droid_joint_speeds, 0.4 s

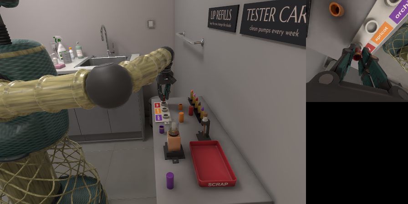R joints 100 13 85 93 -74 -78 -34, 686 202 67, -8 17 -98, -93 -38 1, 19. Torso joints 547. Camera 734 -711 473, -11 89 -44, 99 9 -5

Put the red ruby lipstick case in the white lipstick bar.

[-0.03, 0.00, -0.04, 0.00, -0.03, 0.04, -0.01, 1.00, -0.001]
